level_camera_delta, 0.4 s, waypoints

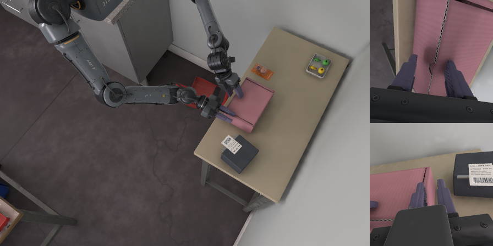R 158 1160 489, 88 18 -43, -44 2 -90, 22. L 189 1179 611, 44 84 -30, 70 -53 -48, 49. Base. Camera 2040, -3 93 37, 100 4 0

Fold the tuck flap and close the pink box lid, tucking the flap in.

R495509503500500504500 L500484501501500500499 B500500500
